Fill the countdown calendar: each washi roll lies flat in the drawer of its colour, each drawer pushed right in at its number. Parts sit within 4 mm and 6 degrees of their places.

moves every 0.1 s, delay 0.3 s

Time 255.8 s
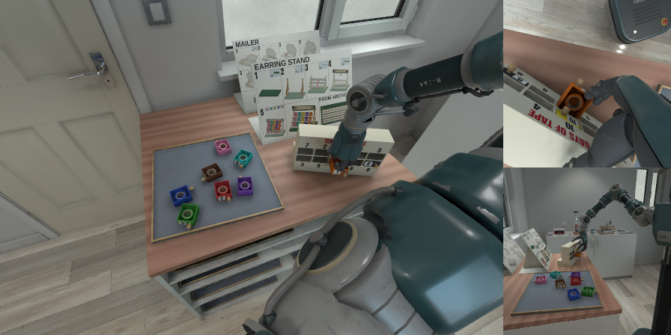C548 R570614371508570571493571430091t515493624i524599625m506599625r490540566l479539559e589510297 E450548

R499508495
R499509493501500500500
R499510492504500499500
R499511492506500499500
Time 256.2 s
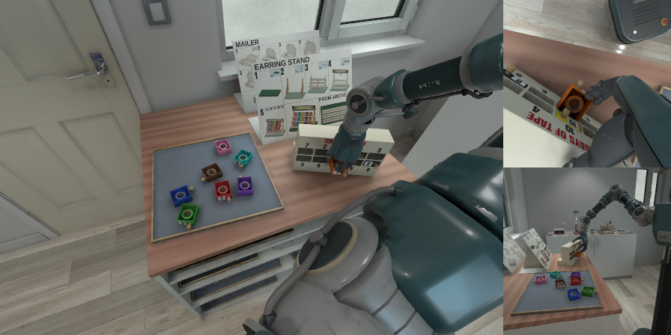C548 R570615371508570571493571430091t515493624i524599625m506599625r490540566l479539559e589511297 E450548

R499512493507500499500t501505502e498500504
R499512495509500499500t501509503e497501506
R499509500509500499500t501513504
R499504504509500499500t501518505
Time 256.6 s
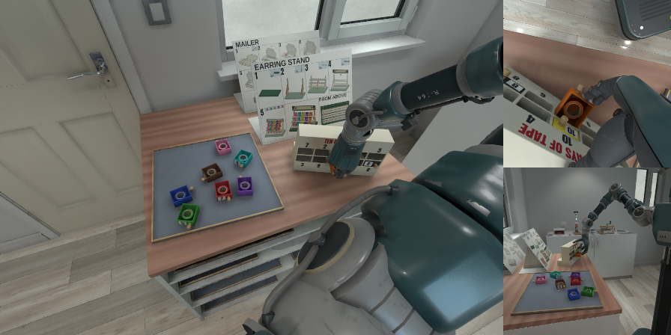C548 R570619369508565575493576435096t514485622i524599625m506599625r490540566l479539559e588510298 E450548

R500501507510500499500t501521505
R501500508511500499500t500522505
R501501506507500499500t500521504i500496501m501496501
R501502503503500499500t500520503
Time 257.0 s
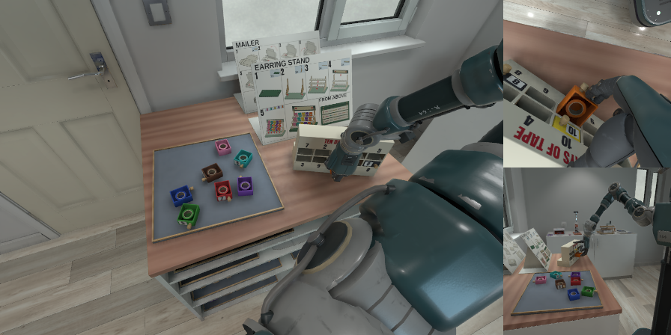C548 R570621370509554583494584446096t516484622i523602625m506602625r490540566l479539559e588509299 E450548

Rt500520502i501495501m501495501
Rt500520502
Ri501495501m502495501
Rt500520503
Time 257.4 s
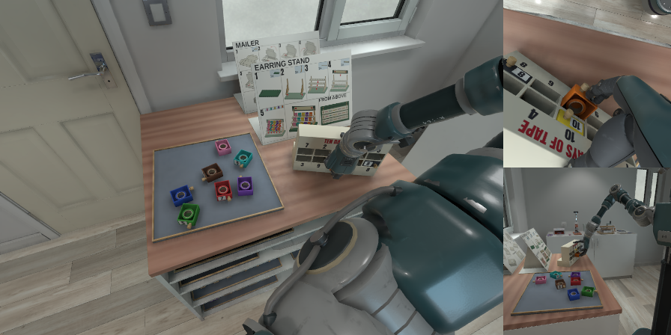C548 R570620372509547588495588453096t515490623i523602625m506602625r490540566l479539559e590512298 E450548

R500502499m501495501
R500499497i500496501
R500496496498500499500
R500494497496500500500t500519503m501496500
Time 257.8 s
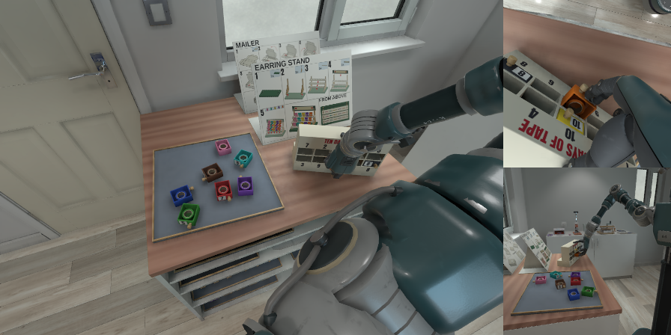C548 R570620372509547588495588453094t516491623i524600625m506601625r490540566l479539559e590512298 E450548

R500492499494500500500t500505501i500496500m500496499
R500492502492500500500t500504501i500499500m499500500e479483512
R500492504492501501500t501505501i500499500m499500500r500500498l500500499e482487511
R499493505493500501500t501506500i500498500m499498500r500500497l500500498e494497506
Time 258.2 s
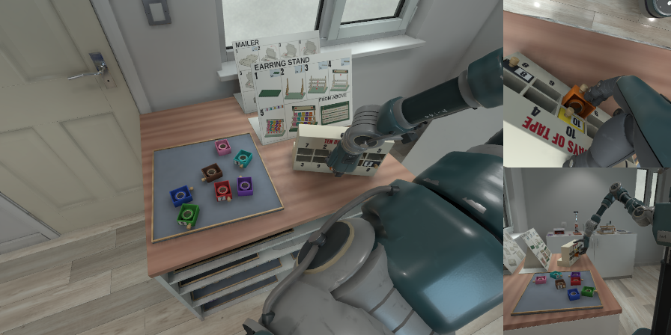C548 R570618371509550586495586450084t515497625i524597626m507596626r490540566l479539559e588509297 E450548

R498498501495500501500t501505500m500497500l500500498e501503503
R498504496m500498500r500501498l500500498
R499509493501500500500t500495499i500502500m500501500r500500502l500500502
R499512493503500499500t499496499l500500502
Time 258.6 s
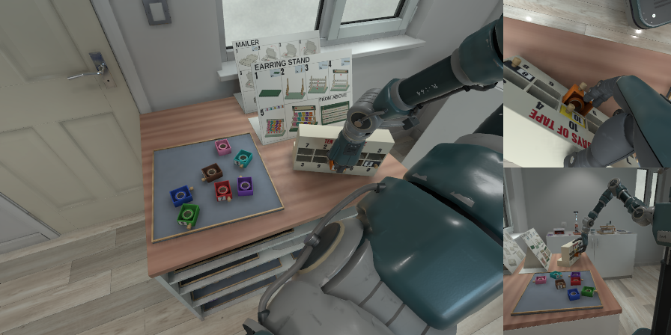C548 R570615372509560580494580441076t515503626i524594626m506594625r490540564l479539558e582504300 E450548

R499514493505500499500
R499515494507500499500r500500501l501500501
R498513496509500499500t500509501
R499509500510500499500t500513502
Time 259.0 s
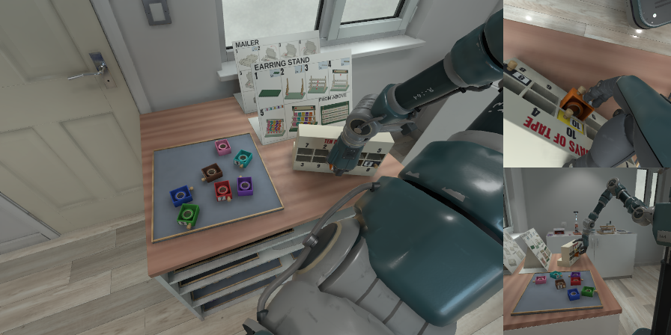C548 R570619371509558581494582443088t515492623i524595626m506595626r490540565l478539559e580503302 E450548

R500506503511500499500t499517502
R500504506512500499500t499519502i500498500
R499504506510500499500t499520502
Rt499520501m500497500
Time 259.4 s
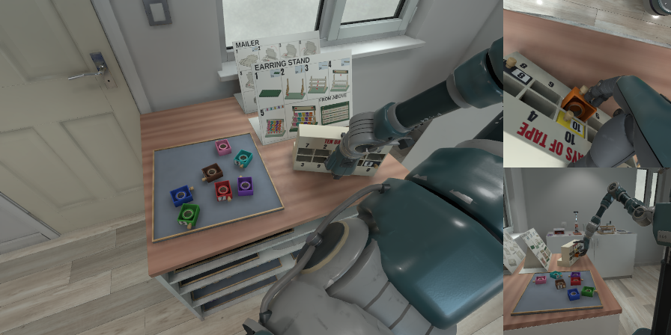C548 R570621372510546588496589454094t516487622i524597626m506597625r490540566l479539560e586509301 E450548

R499504501502500500500t499520501i500498500
R499504500t499520501m500497501
Rt499521501i500498500m500496501
R499505501503500499500t499522500
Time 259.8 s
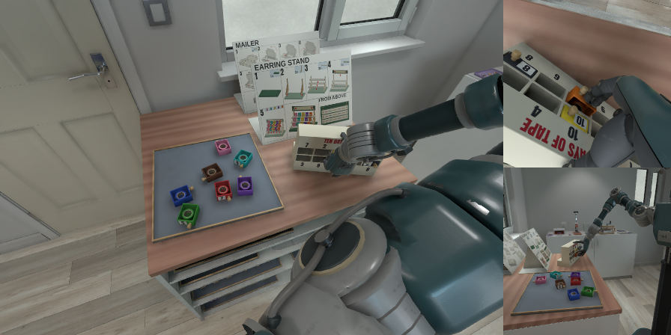C548 R570621374510536593497593464088t516493623i523596625m506597625r490540566l479539560e593517297 E450548

R500505503508500499500t499523500
R499506505511500499500t499523500i501498500
R499506505512501499500t499522500m501495501
R499506504510501499500t499522500
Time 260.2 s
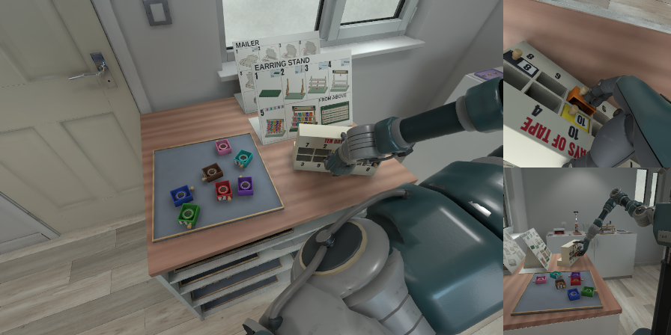C548 R571620375510533594497594467087t516494624i523595625m506596625r490540566l479539560e594518297 E450548

hold
hold
Ri500501500m500494500
R498504500
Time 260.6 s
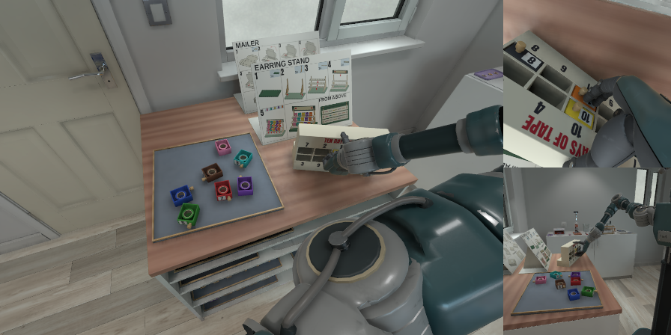C548 R571620377511519598498598481084t515496624i524593625m507596625r490540566l479539560e600527294 E450548

R498503499t499518502i499506500m500499501e503507499
R498501497i499506500e505508495
R498497495499500500500t499518502i500506500m500500501e503502494
R498493492496500500500i500501500e500493493
R498491489492500501500t499515502m500502500e494480496
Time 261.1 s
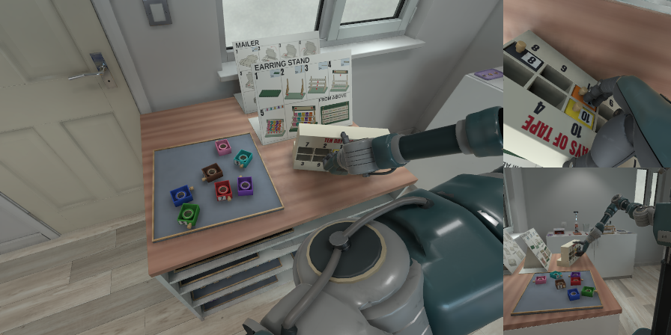C548 R571620377511519598498598481085t515496624i524595625m507596625r490540566l479539560e600528293 E450548

R498489488487500502500e484466504
R498489489483500502500t500508501m500502499e473455512
R497489491482500502500t501503500e463451518
R496490493483499502500t501499500e459456519
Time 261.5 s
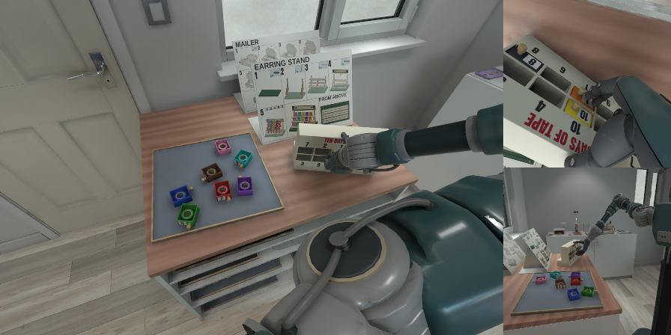C548 R570618374511525596498597475080t514503626i523599625m507597626r490540566l479539560e600524290 E450548

R495490494484498501500t501491499e470471514
R490493494485496500500t501494498i500495500m500495500e487489507
R484498493487491499500t501501498i500490500m500490500
R479502492490487497500t500506499i500488500m500488500
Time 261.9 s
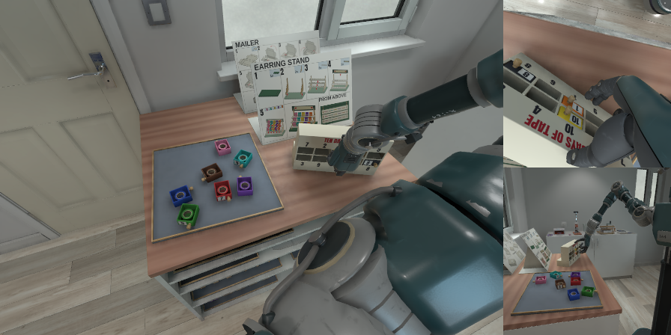C548 R570615369509549587495587451075t514509626i523599625m507598625r490540566l479539560e586505295 E450548

R475503493492485496500t500503500i500488500m500489500
R473505493492484495500t500504500i500495500m500495500
R473505494492484494500i500496500m500496500
R473505495493484493500t500503500
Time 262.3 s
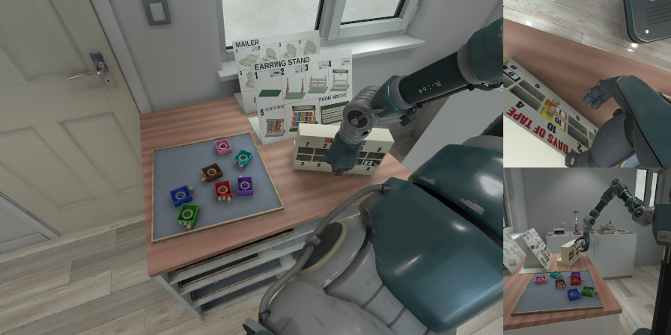C548 R564614367501564577504577436068t515506624i523589625m507589625r490540566l479539560e583502297 E450548

R473505495494484493500t500503500i500497500m500497500
R472505494494484493500t500501500i500499500m500499500
R472505494494484493500t500501500
R472505494494484492500m500501500
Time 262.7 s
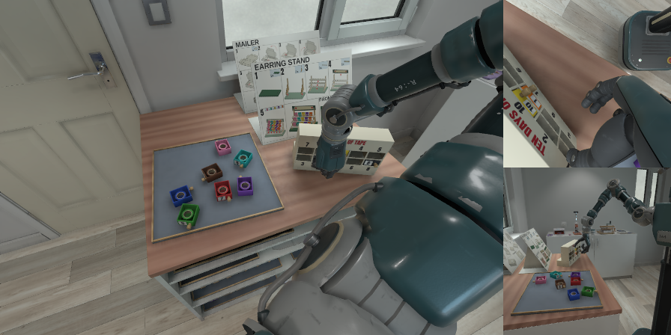C548 R553616364490573568525568431057t515510624i523582625m507582625r490540566l479539560e581505303 E450548

R472505494495484492500
R472505494496484492500
R471506494497484491500
R470506493497485491500
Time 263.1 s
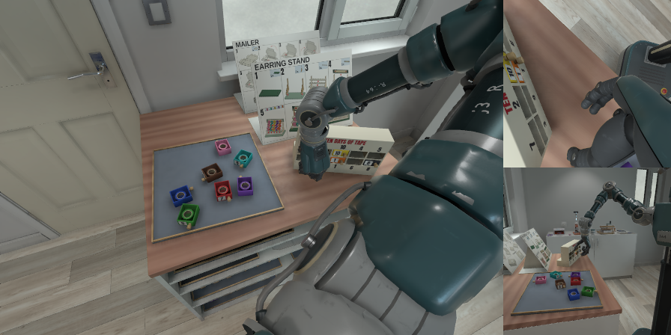C548 R541619362483580558548558434055t515512625i523581625m507581625r490540566l479539560e578509311 E450548

R470506493497485491500
R471505493498484491500
R472505493499485491500
R473505494500486491500
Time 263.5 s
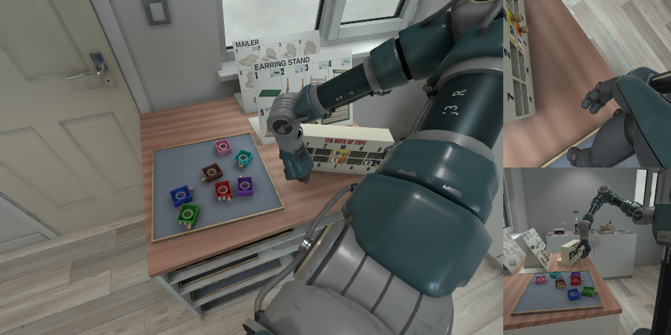C548 R529621359481585549569547445055t515512625i523581625m507582625r490540566l479539560e574517320 E450548

R476504495501488492500e478519519
R477503495501489493500e465492517
R475503493501488493500e454481516
R471505492501486492500e448482515
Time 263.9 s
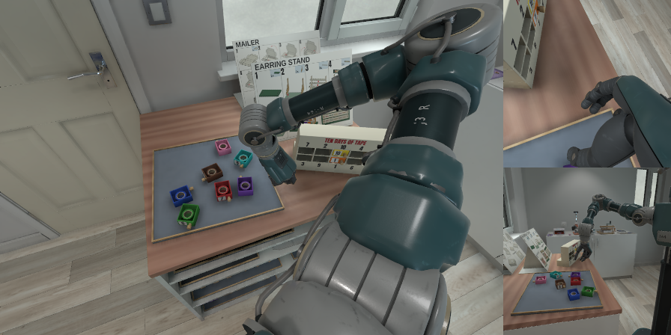C548 R518624356483589543585535461055t515512625i523581625m507582625r490540566l479539560e570532330 E450548

R469507492502485491500
R468507492503484491500
R468506491503484491500
R468505491504484491500e448502504
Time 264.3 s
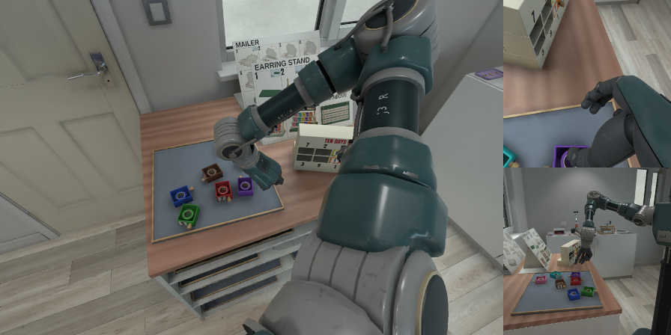C548 R508626354486590542594525477055t515512625i523581625m507582625r490540566l479539560e551526337 E450548

R467506491505484492500e450507502
R467507491506484492500e450508499
R469506491506485493500e457511498
R476504492504489495500e468510497
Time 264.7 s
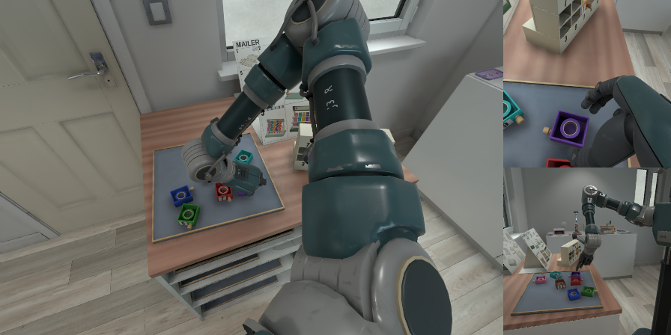C548 R495629351489589543599512501055t515512625i523581625m507582625r490540566l479539560e526524340 E450548

R485502495503493497500e481506498
R494501497
hold
R500499499500499500500
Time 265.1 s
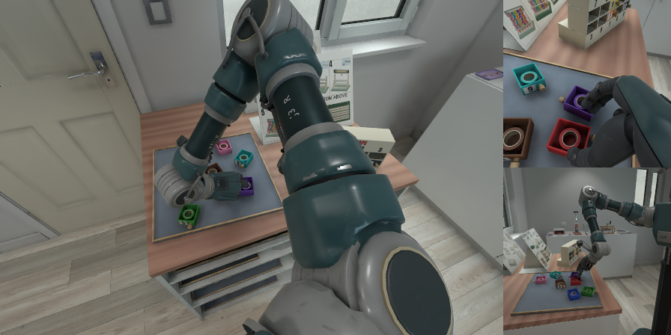C548 R482631349488587547598501521055t515512625i523581625m507582625r490540566l479539560e508527339 E450548

hold
R500499499500500500500
R500502498
R500506498e492500498
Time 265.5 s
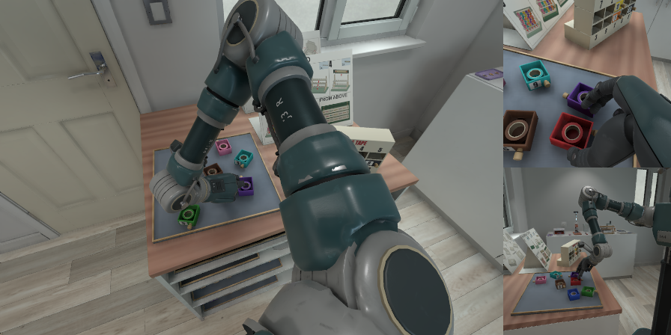C548 R480632348488587548597500525055t515512625i523581625m507582625r490540566l479539560e506528339 E450548

R501507499e490499497
hold
hold
hold
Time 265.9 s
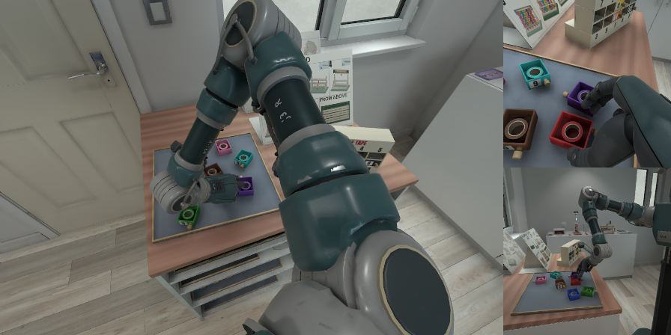C548 R480633348488587548597500525055t515512625i523581625m507582625r490540566l479539560e504528338 E450548

hold
hold
hold
hold
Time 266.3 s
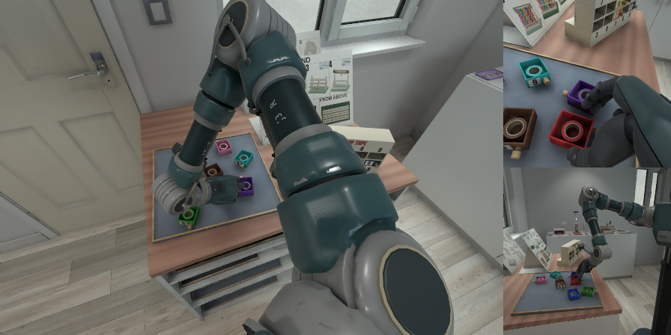C548 R481634348488587548597500525055t515512625i523581625m507582625r490540566l479539560e503528338 E450548

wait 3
Re502501500
R500499498e505502499
Re507503499
R500498499e509504498
Re510505498
Re510506498
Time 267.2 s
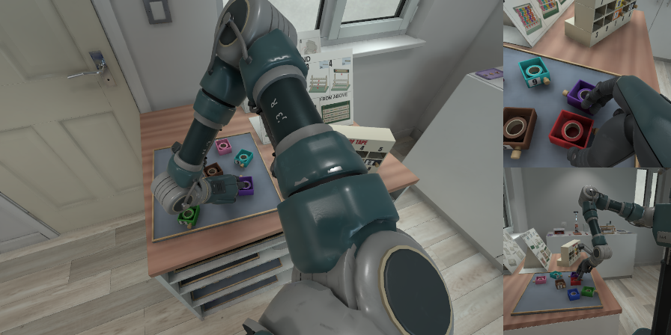C548 R481632348488587548597500525055t515512625i523581625m507582625r490540566l479539560e504527338 E450548

R500499499e509506498
R501500498e507505498
Re504504499
hold
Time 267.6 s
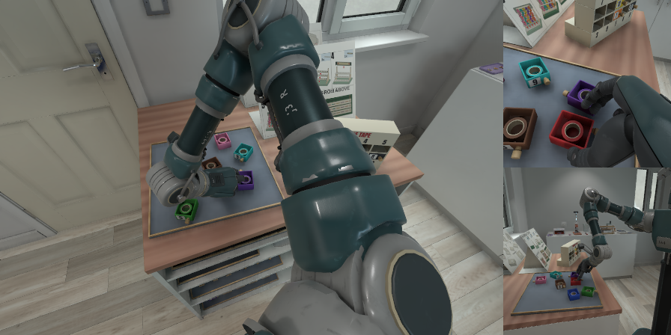C548 R480625348488587548597500525055t515512625i523581625m507582625r490540566l479539560e507522337 E450548

R499500499
hold
hold
hold
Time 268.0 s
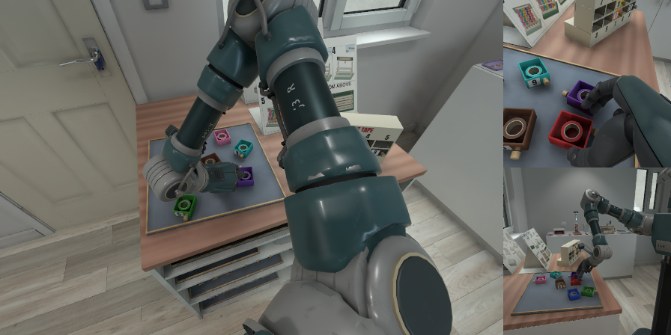C548 R481621348488587548597500525055t515512625i523581625m507582625r490540566l479539560e509519336 E450548

R502506499e505510505
R503512499e507519509
R502516500e503520508
R501515499t500503500i500497500m500497500
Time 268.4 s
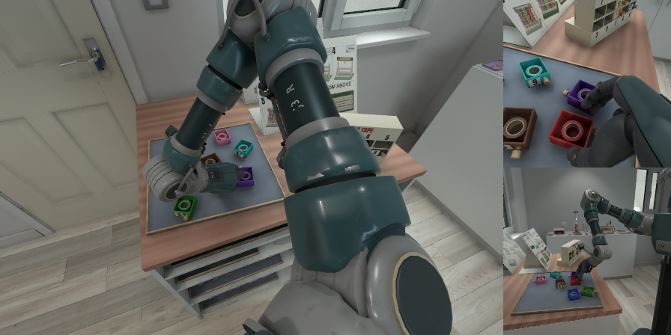C548 R480622348488587548597500525055t515512625i523581625m507582625r490540566l479539560e509519336 E450548

R500512498t500505500i500495500m499496501
R501510499m499496501
R501505501t500505500i500495500m500495500
Rt500501500i500499500m500499500
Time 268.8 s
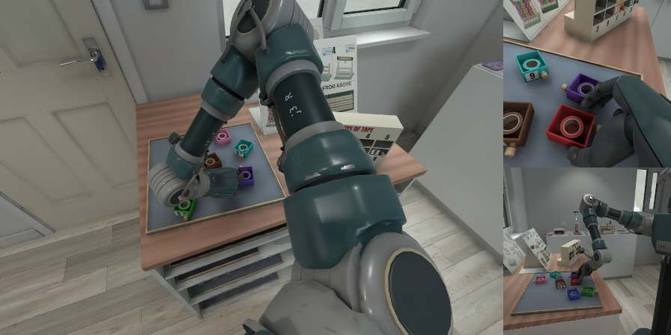C548 R481627348488587548597499525051t515513625i523580625m507578624r490540566l479539560e509525339 E450548

R500500498t500509499i500497500m500497499r500500499l500500499
Rt501518497i500493499m500494498r500500497l500500497
Rt501523495i499490498m500491497
Rr500500497l501500497
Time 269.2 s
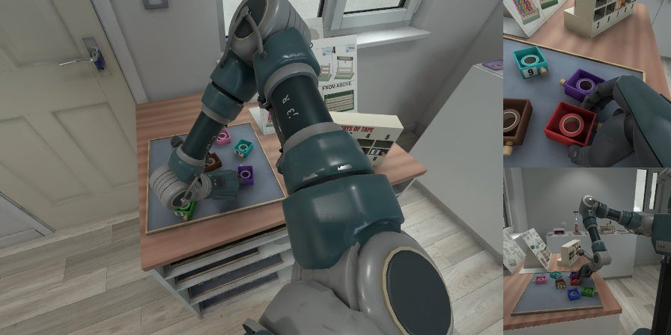C548 R481629349488587548597500525047t515515625i523576626m506576625r490540566l479539560e508527339 E450548

Rt501523495i499488498m499488497r500500497
Rl501501498
Rr500500497l500500498
hold
R500497499r500501497l500500498e501498501
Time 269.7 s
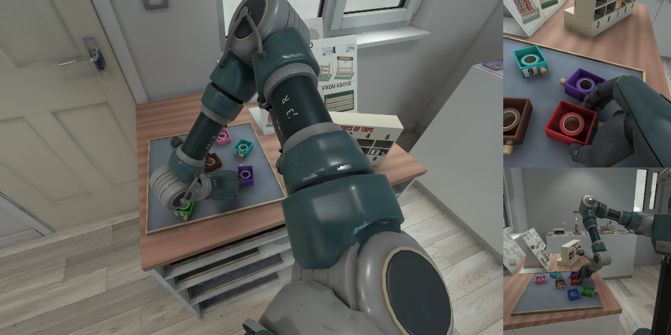C548 R481629348488587548597500525043t515517624i524575625m506575625r490540561l479540555e508527339 E450548

R500490499e501492501
R500482499e501483501
R500477498m500489497r500501498l500501499e501478500
R500476498e502477500
R500479499e501480500
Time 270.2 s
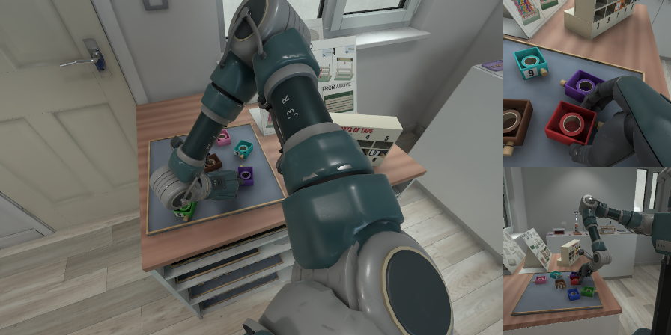C548 R481629348488587548597500525043t515517624i524575625m506575625r490541558l479540553e509527339 E450548

R500485499t502522495r500502499l500501499e500485501
hold
hold
hold
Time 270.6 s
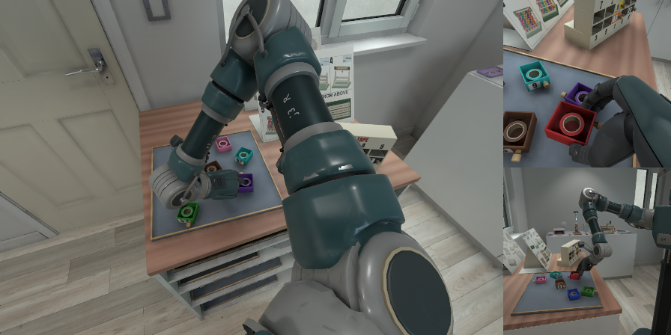C548 R481628348488587548597500525043t515517624i524575625m507575625r490541556l478541552e509527339 E450548

hold
hold
R519497502500503500500
R537495506500506500500
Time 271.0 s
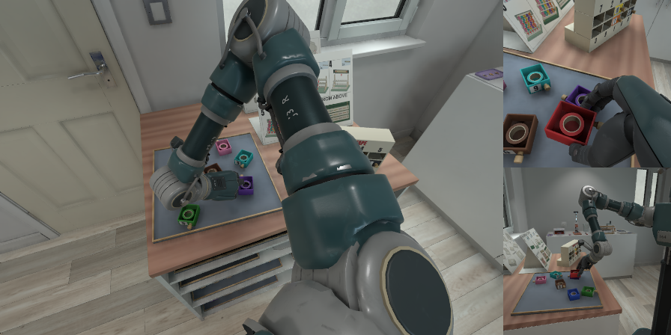C548 R481629348488587548597500525043t515517624i524575625m507575625r490543556l478542551e508527339 E450548

R550494508501507500500
R553494508501507500500
R553494508500508500500
R552494508500509500500
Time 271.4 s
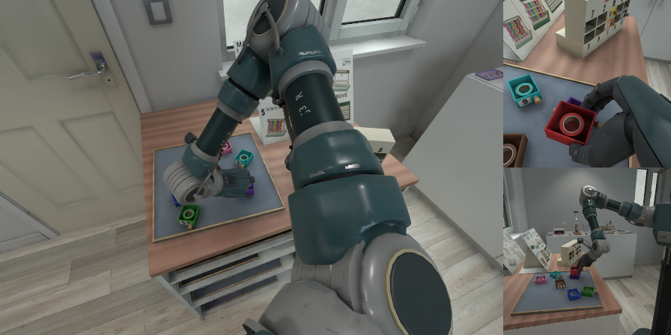C548 R491628350490587548598500519043t515517624i524575625m507575625r490543556l478542551e516526340 E450548

R553494508501509500500
R553494508501508499500
R553494508500508499500
R551494508500508499500e542490480
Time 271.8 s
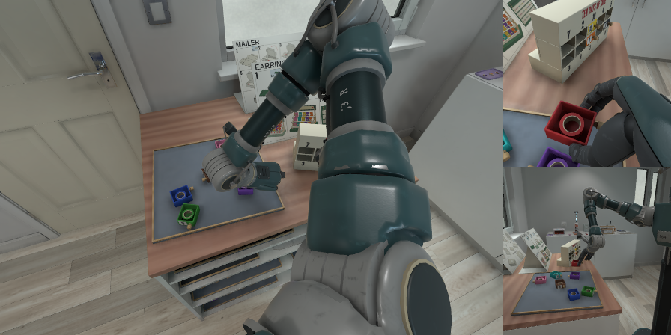C548 R513626354496587549600500508043t515517624i524575625m507575625r490543556l478542551e538525339 E450548

R548494508501508500500e526480480
R542494510501507499500e511476484
R528495513
R513497514500502499500t503523496r499500500
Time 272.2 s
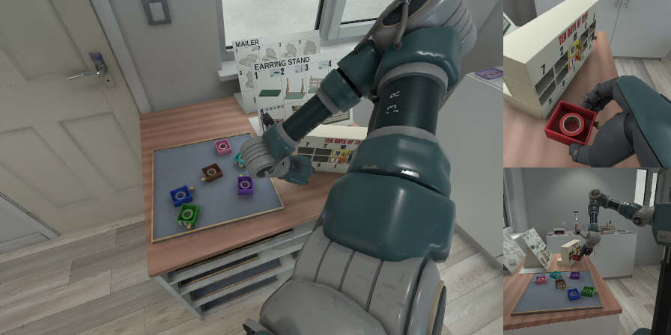C548 R535624358501587549600500497043t515517624i524575625m507575625r490543556l478542551e559524332 E450548

R504499512
R501499508
hold
hold
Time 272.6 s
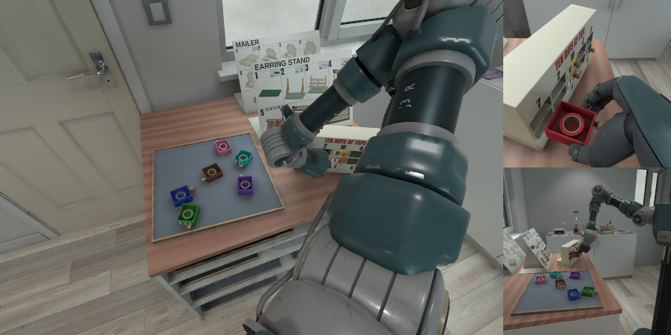C548 R545623364504587549600500492043t516517624i524575625m507575625r490543556l478542551e562517328 E450548

hold
R500500500501499500500
R500501502502499500500
R501500502
R501499502
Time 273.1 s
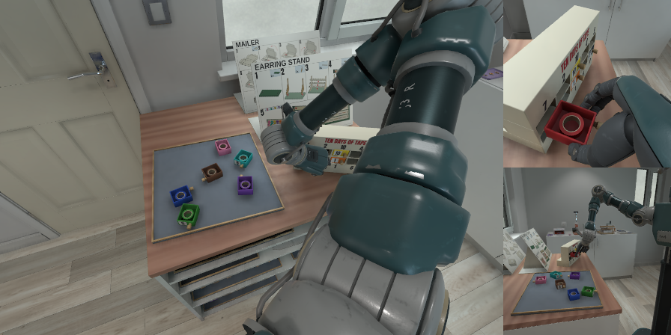C548 R545623365504587549600500492043t516517625i524575625m507575625r490543556l478542551e562517328 E450548

R500499503
R500499503
R501499504
R501499505
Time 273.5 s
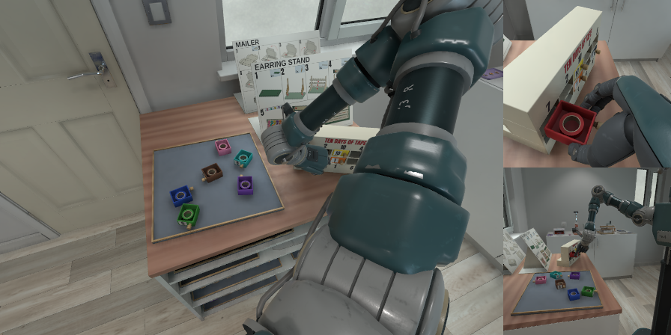C548 R545623367504586551600500493043t516517625i524575625m507575625r490543556l478542551e562518328 E450548

hold
hold
hold
hold
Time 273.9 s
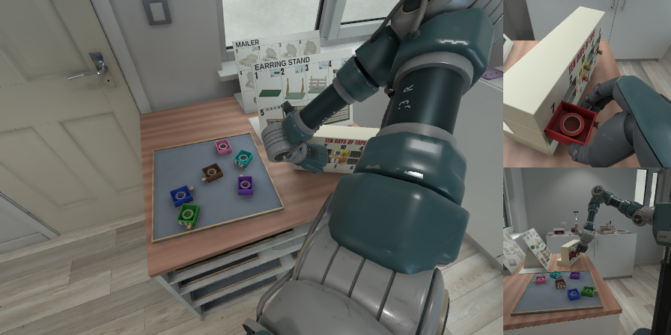C548 R545623368504586550600500493043t515517625i524575625m507575625r490543556l478542551e563518328 E450548

R500499499
R499500496
R498500492500500499500
R498500489
Rt500522495m499490498
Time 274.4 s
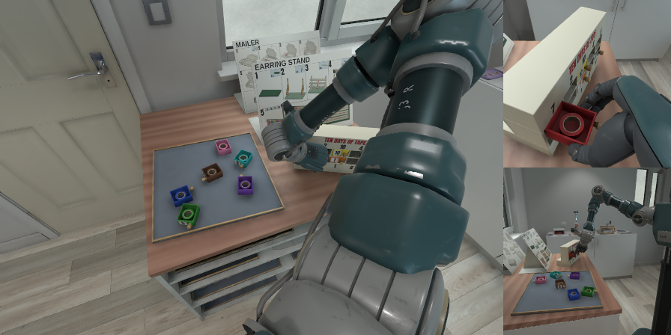C548 R545623369504586550600500493043t516517625i524575625m507575625r490543556l478542551e563518328 E450548

R499498497500501500500
R500499500
hold
hold
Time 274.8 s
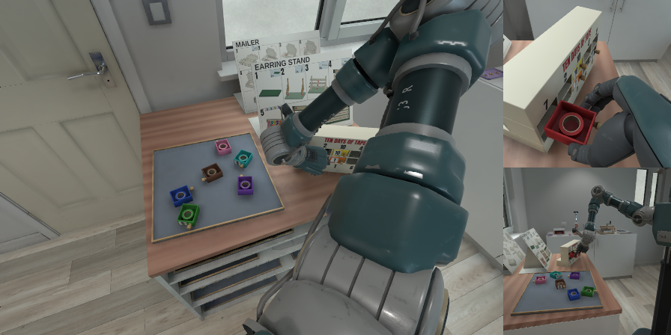C548 R545623366505586550600499493043t516517625i524575625m506575625r490543556l478542551e562518328 E450548

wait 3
R500499500
R499498501499501500500
R500499502
R500499502
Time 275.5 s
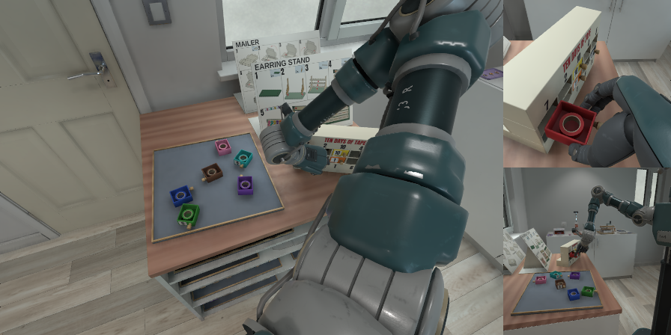C548 R545623366505586550600499492043t516517625i524575625m506575626r490543556l478542551e562518328 E450548

R501499502
R500499503
R501499504
R501500504
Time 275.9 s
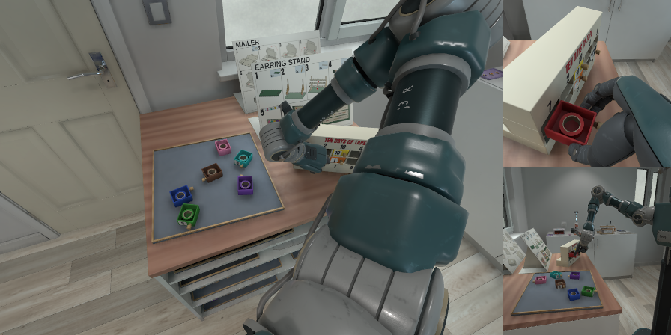C548 R545623368505587549600499491043t516517625i524575625m506575626r490543556l478542551e562519328 E450548

R500499504
hold
hold
hold
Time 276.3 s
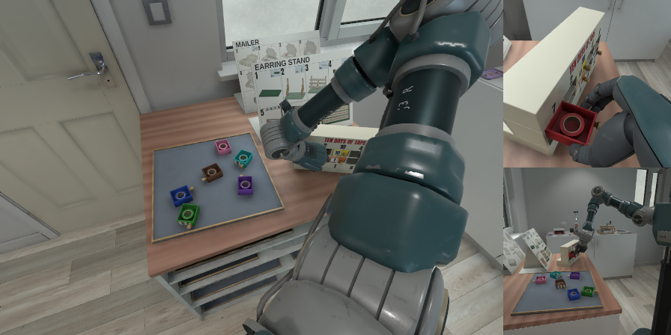C548 R545623369506587549600499491043t514517624i523575625m506575626r490543556l478542551e563519329 E450548

Rt502511499i499494499m500494499
R500499500t500501500i500499500m500499500
Rt500499500i500501500m500501500
Rt500499500i500502500m500502500
Rt500499500i500502500m500502500
Rt501498500i500503500m500503500
Rt501495500i500506500m500506500r500499504l500499503
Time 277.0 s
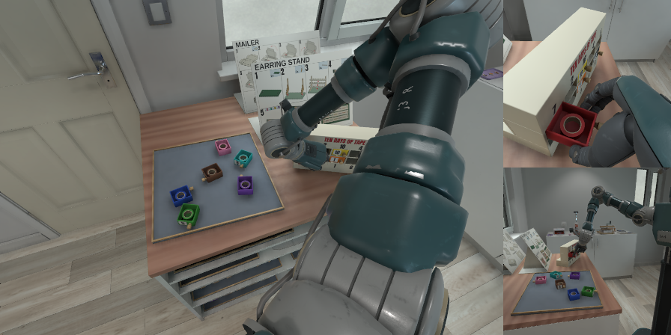C548 R545623370505587549600499491047t514515625i523577626m506577626r490543556l478542551e563519329 E450548

Rt501496500i500505500
Rr500498507l501498506
Rr500500504l501499503
R500496497r500501503l500500503
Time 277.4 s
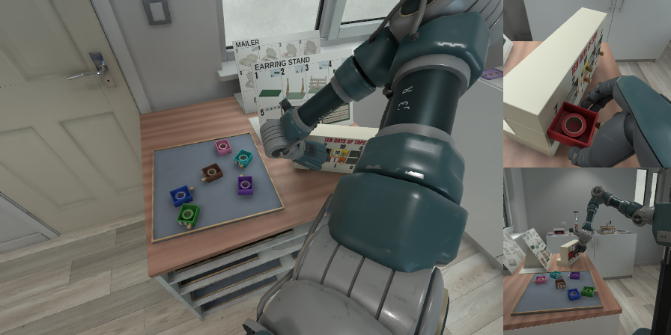C548 R545623370505587549600499491055t514512625i523582626m506582626r490542558l478541553e563519329 E450548

R499490495r500500502l500500502
R499483493500501500500m500499500
R498479492499503501500l501500501
R497481495498507503500t500497500i500504500m500503500r500499501l501500501
